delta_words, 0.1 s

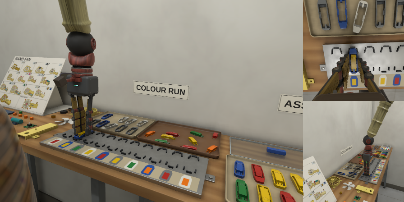R -220 231 549, -1 100 -3, 92 0 -39, 22. Base. Camera 267, 1 22 98, 100 -4 0

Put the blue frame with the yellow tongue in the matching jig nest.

R down 2 tipaway 1 close 9
